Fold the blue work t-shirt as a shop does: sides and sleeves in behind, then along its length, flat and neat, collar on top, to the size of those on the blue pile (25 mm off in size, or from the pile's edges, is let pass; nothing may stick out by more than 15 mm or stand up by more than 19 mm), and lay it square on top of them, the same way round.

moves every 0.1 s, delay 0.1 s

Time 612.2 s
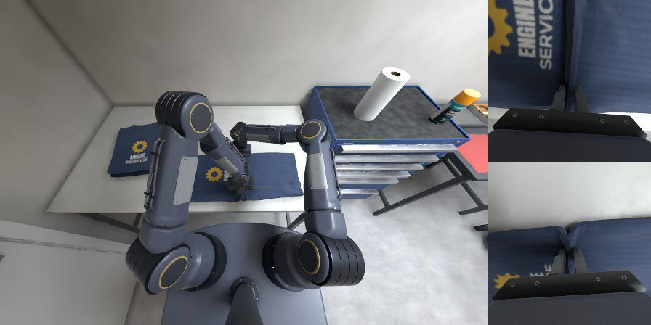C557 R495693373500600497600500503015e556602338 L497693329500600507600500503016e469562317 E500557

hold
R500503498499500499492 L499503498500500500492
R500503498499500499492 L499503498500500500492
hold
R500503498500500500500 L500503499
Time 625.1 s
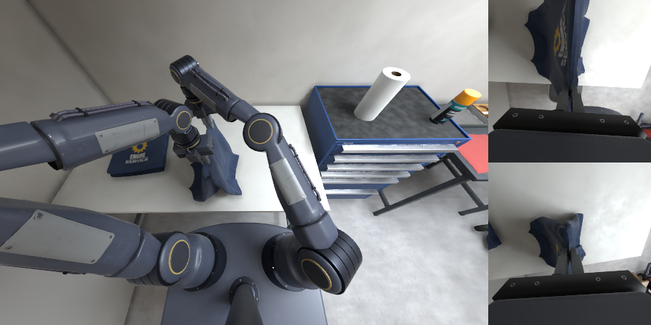C557 R465627372516599497599484503006e514582323 L467627329515599507599485503005e422536263 E500557

hold
hold
B500494500
B500482500
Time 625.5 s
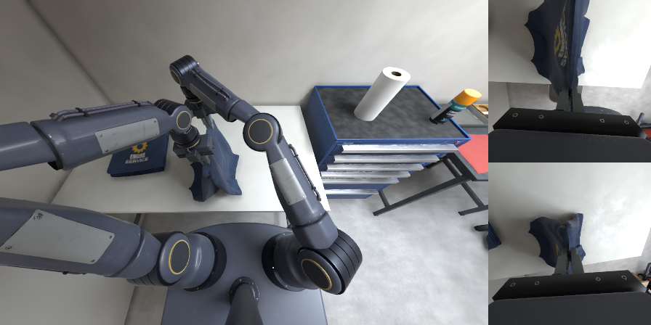C557 R465627372516599497599484503006e514582323 L467627329515599507599485503005e422536263 E500557

B500467500
B500454500
B500445500
B500440500
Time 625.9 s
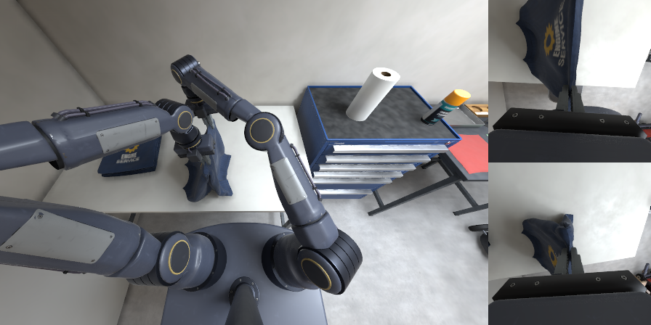C557 R466627372516599497599484503006e512582323 L468627329515599507599485503005e419536264 E500557

B500438500
R501499498 B500440500
B500447500
B500458500
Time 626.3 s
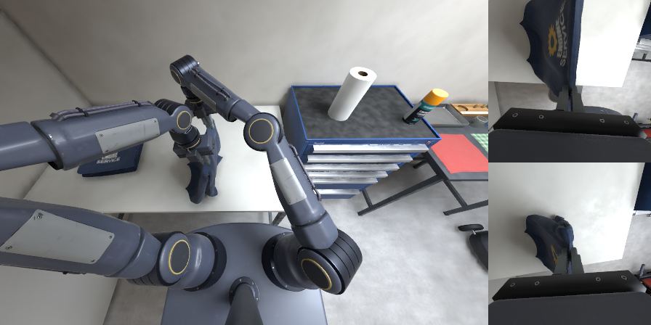C557 R465627372516599497599484503006e510582323 L466627329515599507599485503005e418536263 E500557

B500471500
B500487500
hold
hold
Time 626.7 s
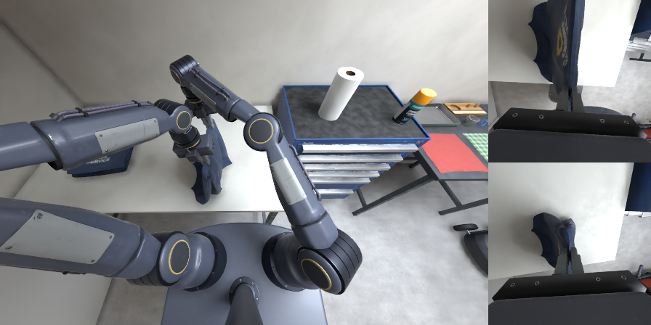C557 R465627372515599497599485503006e513582323 L466627329515599507599485503005e421536263 E500557

hold
hold
hold
hold
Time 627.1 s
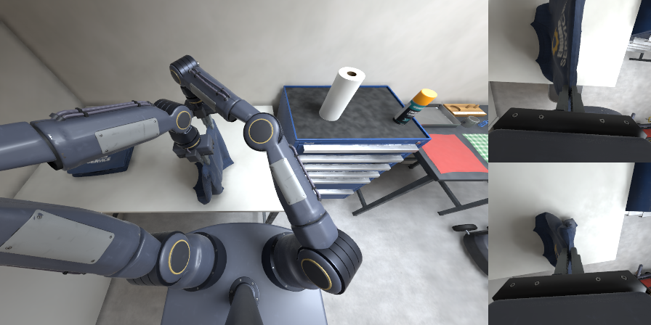C557 R465627372516599497599484503006e514582323 L467627329515599507599485503005e422536263 E500557

hold
hold
hold
hold
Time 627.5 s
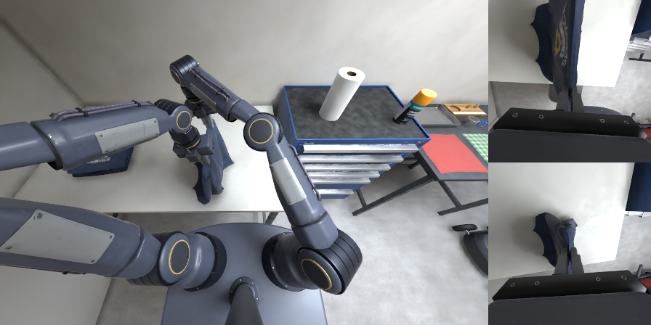C557 R465627372516599497599484503006e514582323 L467627329515599507599485503005e422536263 E500557

hold
hold
hold
hold
hold
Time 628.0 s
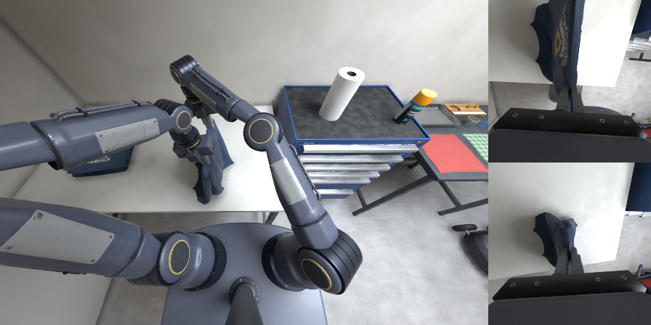C557 R465627372516599497599484503006e514582323 L467627329515599507599485503005e422536263 E500557

hold
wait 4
R502503499500500501500 L501504499
R502508499 L501508499500500501500
R502513498500500502500 L502512499500500502500
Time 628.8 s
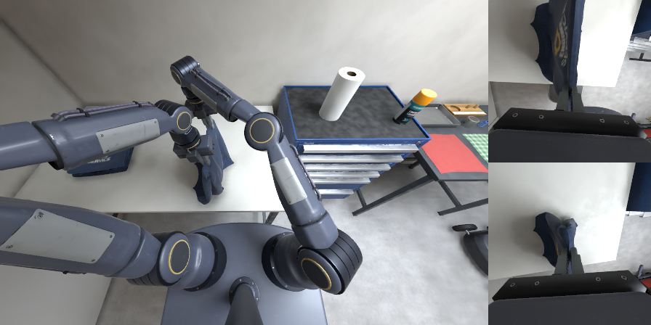C557 R466628372515599497599485503006e515582323 L467628329515599507599485503005e422536264 E500557

R502515498500500503500 L503514499500500503500
R504516498500500504500 L503517498500500503500
R504518499500500504500 L504519498501500503500
R505520498500500504500 L505521498501500504500
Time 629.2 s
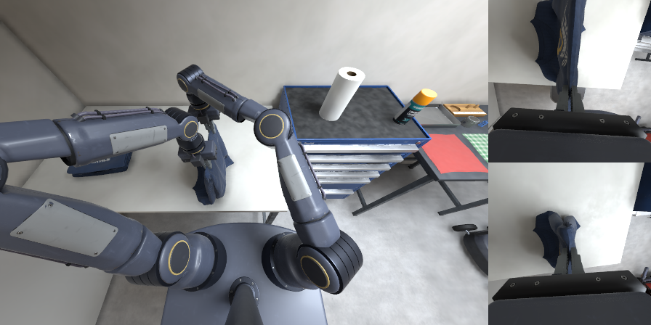C557 R466635372511599497599489503006e521582326 L467635329511599507599489503005e422536268 E500557

R506521498500500504500 L506521498500500504500
R508523499500500505500 L508522499500500504500
R509523499500500505500 L509523499500500504500
R512523499500500505500 L512523498500500505500
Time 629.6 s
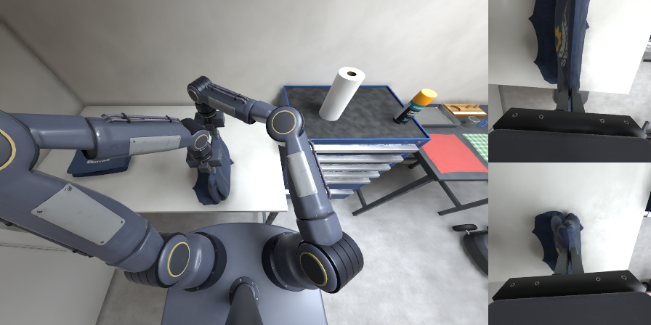C557 R469644372505600496600495503006e529582329 L470644329505600507600495503005e424538277 E500557

R515522499500500505500 L515522499500500505500
R519522499500500505500 L518522499500500505500
R520521499500500505500e531507507 L520522500500500505500
R519520499500500505500 L519520499501501505500
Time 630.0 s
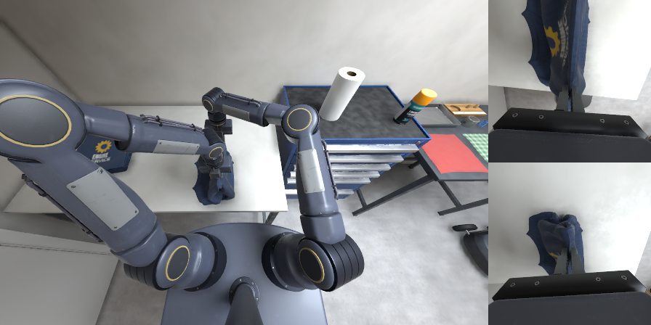C557 R475654372498600496600502503006e540583332 L476654328498600506600502503005e431540289 E500557

R519520499500500506500 L519520499501501505500
R518518499500500505500 L518519499500500505500
R517516499500500505500 L517517499500499505500
R516515499500500504500 L516515499500500505500
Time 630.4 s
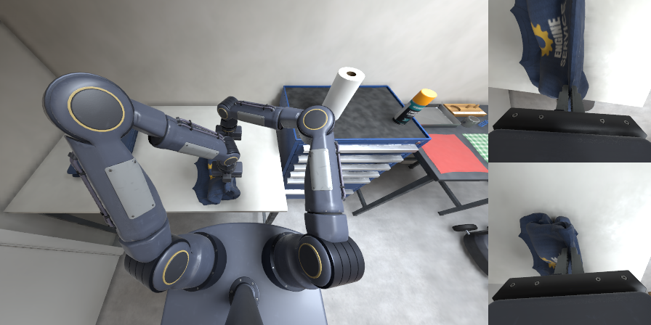C557 R482662372491600496600509503006e551586334 L483662328491599507600509503005e442544299 E500557

R515514499500500504500 L515513499500500504500
R513512498500500504500 L513512499500500503500
R512510499500500503500 L511510499500500503500
R510508499500500503500 L510508498500500503500
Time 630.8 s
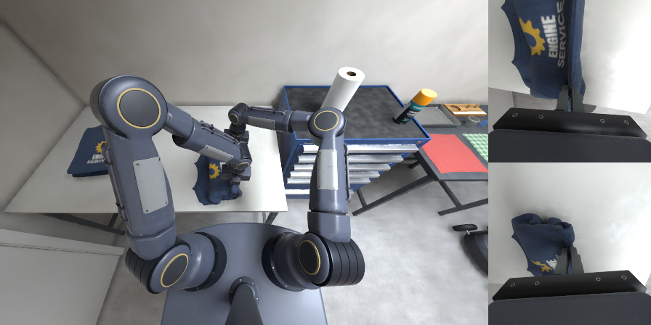C557 R488668372485599496599515503006e560588334 L489668328485599506599515503005e452548306 E500557

R508506499 L508506498500500502500
R505503499 L504504499
L501501499500500501500
hold
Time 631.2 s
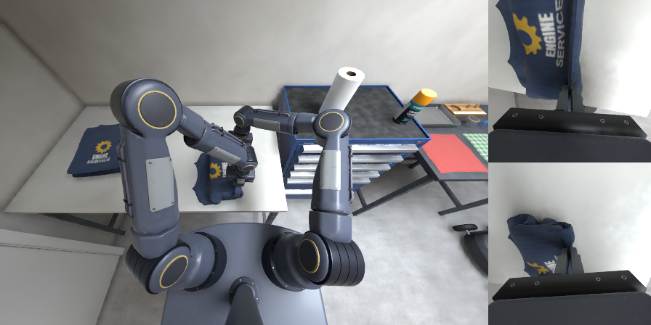C557 R491671372483598496598517503006e564589334 L492671328483598506598517503005e458550308 E500557

hold
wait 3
L499499500
hold
hold
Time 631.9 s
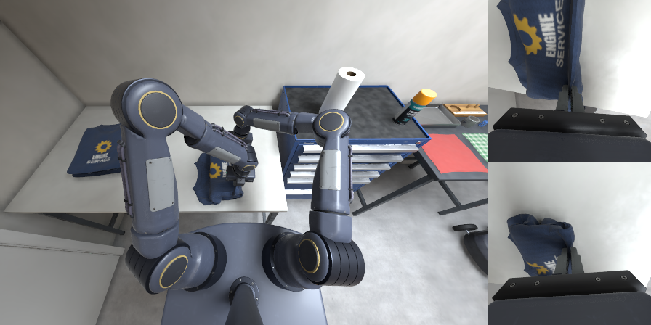C557 R491671372483598496598517503006e564589334 L492671328482598506598518503005e458550308 E500557

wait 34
R503500499500500501500 L503500499
R507501499 L507501499500500501500
R512502499500500502500 L511502499500500502500e509507505
R513502499500500502500 L513502499500500502500e511508506
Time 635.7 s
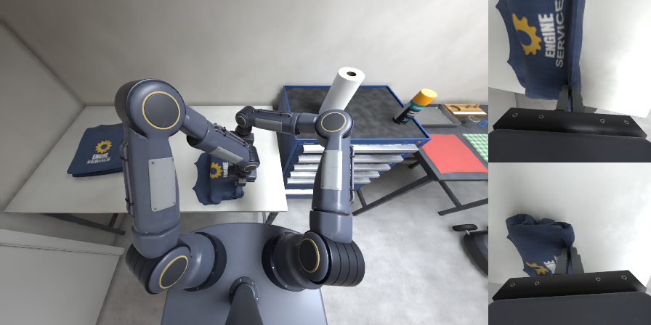C557 R493671372482598496598518503006e565590333 L494671329482598506598518503005e459551308 E500557

R515502499500500502500 L515503499500500502500
R516503499500500502500 L517504499500500502500
R519505499500500503500 L518505498500500503500
R520505499500500503500 L520506499500501503500
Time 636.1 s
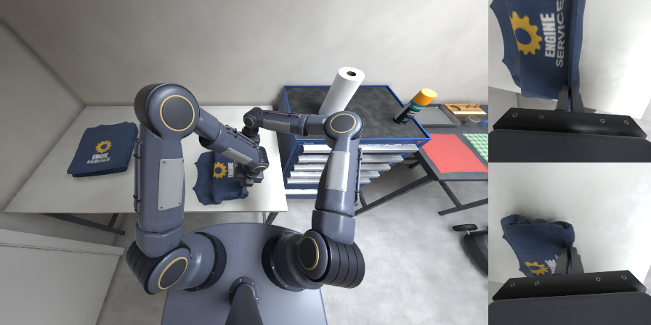C557 R499673372479598496598521503006e572590332 L500672329479597506598521503005e465554310 E500557

R520506499500500503500 L521506499501501503500
R520507499500500503500 L521507499501500503500
R521507499500500503500e522510494 L520507499500500503500
R520507499500500503500 L520508499500500503500
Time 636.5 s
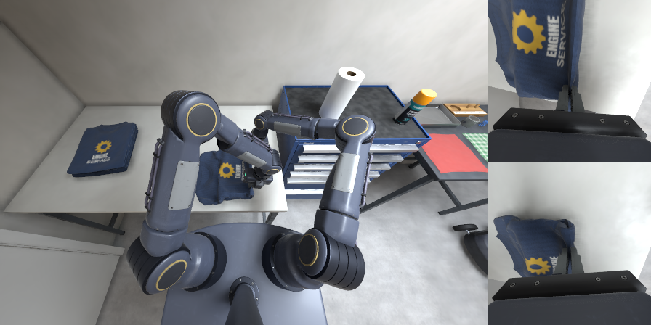C557 R508675372475597496597526503006e580591330 L509675328474596507597526503005e474558312 E500557

R520509499500500503500 L520509499500500503500
R519509499500500503500 L519509499500500503500
R518509499500500503500 L517509499500500503500
R515509499500500503500 L515508499500500503500
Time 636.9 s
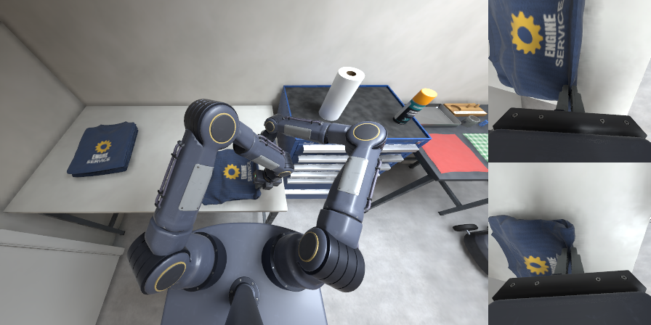C557 R516679372470595496595530503006e588595327 L517679328470595506595530503005e483564313 E500557

R513508499500500503500 L513508499500500502500
R511507499 L511507499500500502500
R509505499500500501500 L509506499
R507504499 L507505499500500501500
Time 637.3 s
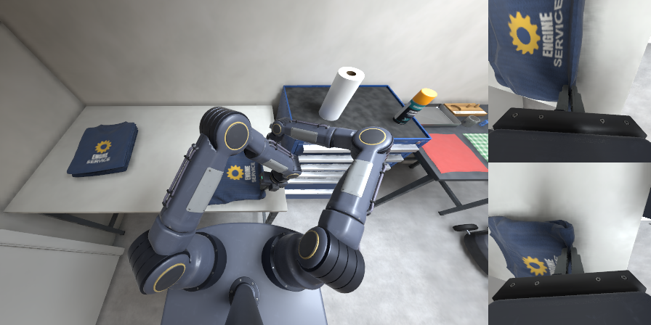C557 R521683372467594496594533503006e594598325 L522683328466594506594533503005e490569313 E500557

R503502499500500501500
hold
hold
hold
hold
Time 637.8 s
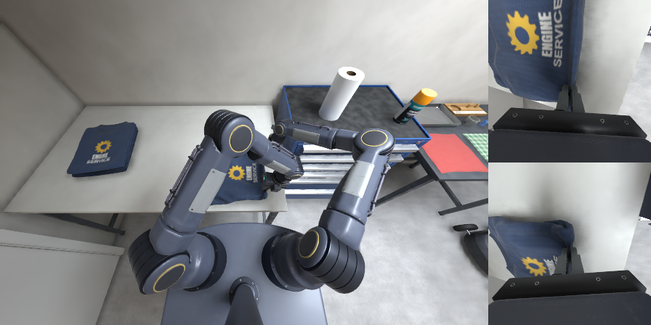C557 R523684372466594496594534503006e595599324 L524684328466594506594534503005e492571313 E500557

hold
hold
R498499499
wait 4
R499505499 L499505499
R499510499500500500518 L499510499500500500519
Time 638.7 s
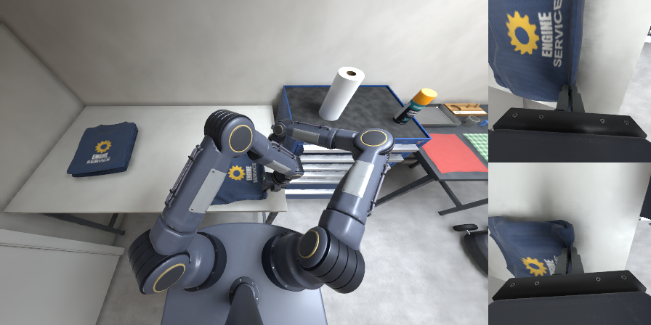C557 R523684372466594496594534503006e595599324 L524684328466594506594534503005e492571313 E500557

R500508499 L499508500
R500502499
hold
hold
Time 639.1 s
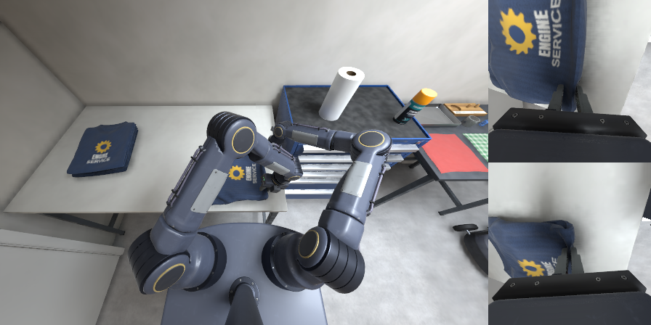C557 R523687372466594496594534503006e595601325 L524686329466594506594534503024e493573313 E500557

hold
hold
hold
hold
hold
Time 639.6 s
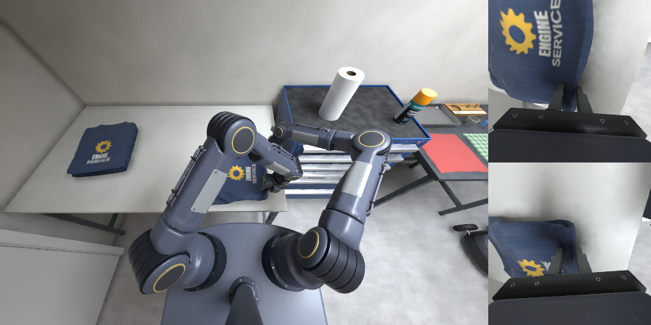C557 R523687372466594496594534503024e595601325 L524686329466594506594534503024e493573313 E500557

R499498499 L500498499500500500503
R501491499500500499500 L502491499e496497501
R503481499500500498504 L504482499501500498504e491490500
R502471499500500495500 L502471499501500495500
R499467499500501494500 L498466499500500494500
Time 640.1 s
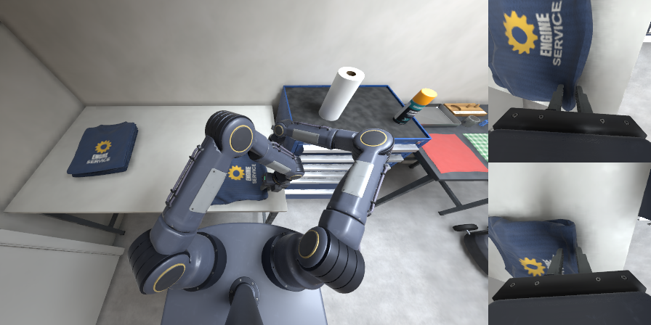C557 R523683372467594496594533503024e595598324 L525683328467594506594533503024e491571313 E500557

R497475499500502495500 L493475500499502495500
R499487499500503496500 L491487501499504497500
R501495499501504497500 L490494501499505497500
R501495499501504497500 L488494501499505497500
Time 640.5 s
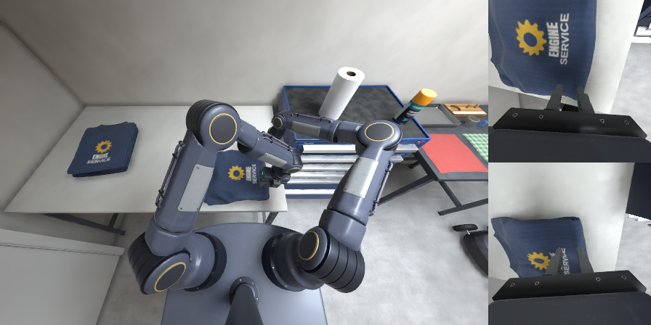C557 R524674372474596496596527500028e592590323 L523673329474596506596527500028e483563312 E500557

R500494499501505497500 L485493502498506497503
R500493499501506496503 L484492503498507497500
R501493498501507495500e496493499 L483491504498508496500
R501493498501507495500e495492499 L481491504498508495500
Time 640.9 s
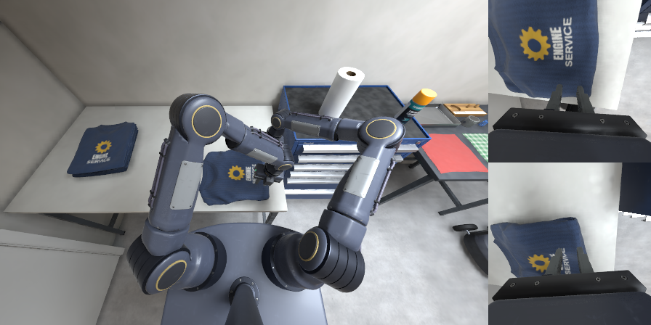C557 R524672372478598500597522494028e591586323 L518671330478597506597522491030e475560313 E500557

R501493498501507495500 L479491505497509495500
R501492499501508495500 L479492506497510495503
R502492499501509494500 L478492508497511495500
R502492498501509494500 L477492508498511495500
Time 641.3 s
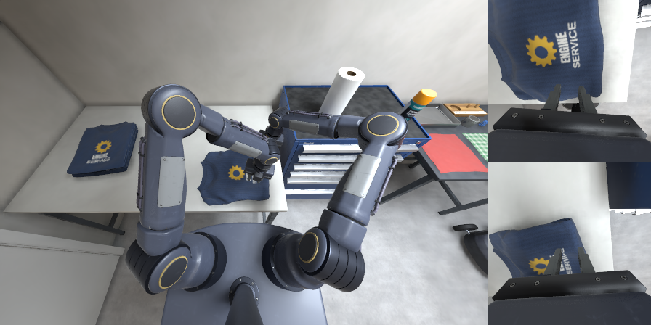C557 R525669372485599503597515483031e589581322 L510667333486599505596515477034e463556313 E500557

R503492498501510494503 L475493509497511494500
R503492498501510494500 L474495510497511494500
R503492499501511494500 L473496512497512494500
R503492499501512495505 L473498512497514495504
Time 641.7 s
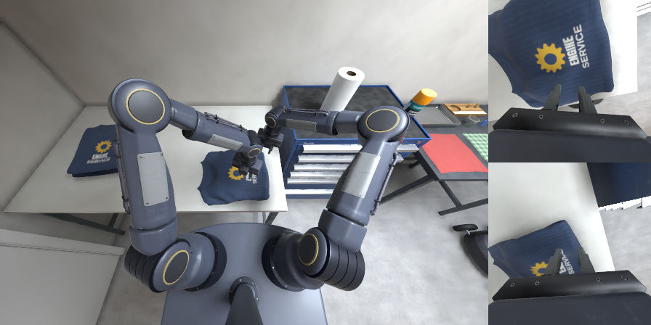C557 R526666371494600506595507470031e585576321 L500665337495600502592506462034e448554313 E500557

R504493498501513497500 L472499514498515497500
R504493498500515499500 L470501516499516499500e472508502
R505493498500516501500 L468501519500517500500e473509502
R505494498500516501500 L468502520500517500500e475510502
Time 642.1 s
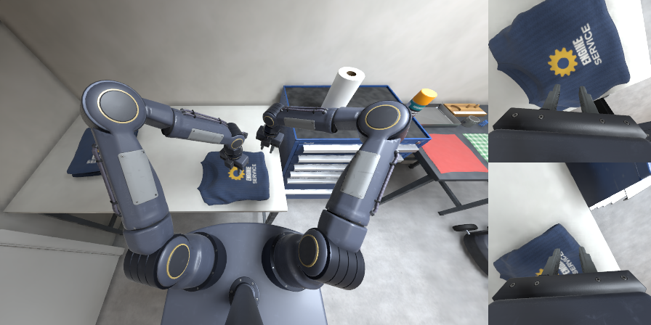C557 R528663371500600507588503452036e582572320 L489664343500600500582500443038e435556313 E500557

R505494498500516501500 L468503522501518500500e477510502
R504494498500516501504 L468504523501517500503
R505494498500517501500 L469504524500517500500
R505495498500516501505 L471504523500517501500
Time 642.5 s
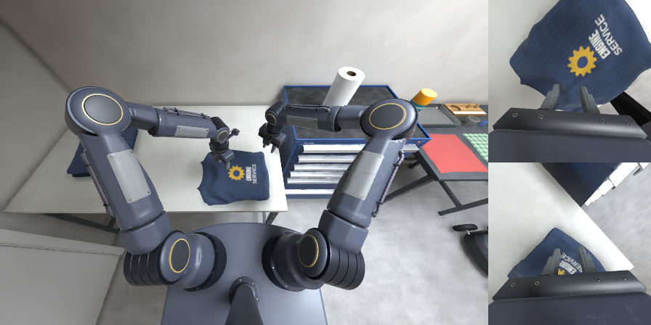C557 R530661371500600507574505433036e583569318 L475666352500600500566500425041e425560313 E500557

R506495498500516501500 L472505522500517501500
R505495498500515501506 L476505520501516500500
R505495498500515501500 L479505518501516500500
R505495498500515501500 L482505516501515500500
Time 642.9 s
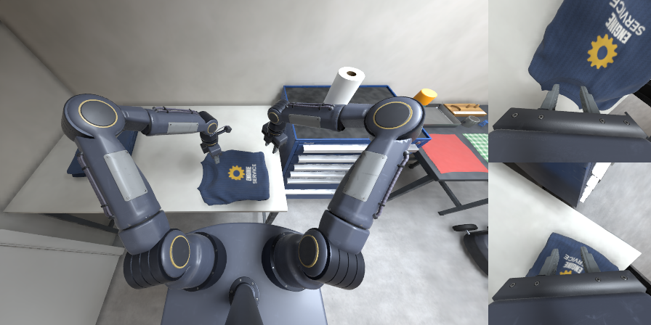C557 R532659370500600507557506418043e583567316 L464668362500600500546500411041e419565315 E500557

R504496498501515502500e503498497 L485505514501513500500
R504496499501515502500 L486506513502512501500
R504497498501514501500 L488507511502511501500
R504497498501514501503 L489507510502510500500
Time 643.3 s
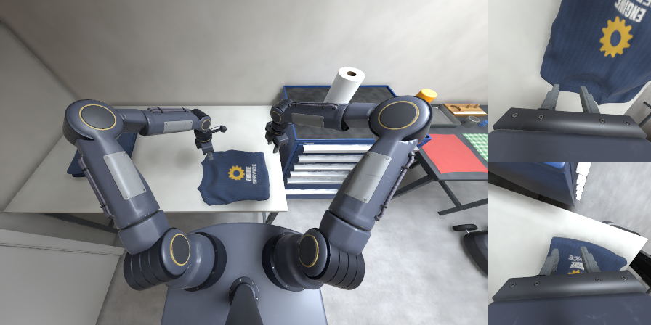C557 R534657370499600508538507408043e584565314 L457670368500600501527501404041e415569316 E500557

R503497498501513501500 L491507509503509500500
R504497499501512501500 L492507508503508500500
R503497499501511501500 L493507507502508501500
R503497498501510501500 L494507506501507501500
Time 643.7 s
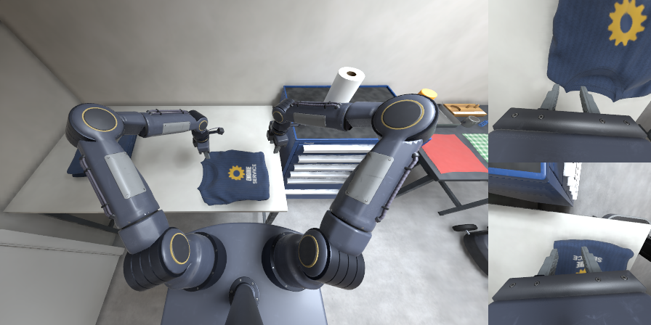C557 R536656370500600509519509402046e583563312 L453674372500600504514504401041e413573317 E500557

R502498498500509501500 L496506505501507500500
R503499498500508501500 L496505504502506500500
R502498499501507500500 L497504504502505500500
R502498499501506500500 L498504502501504500500
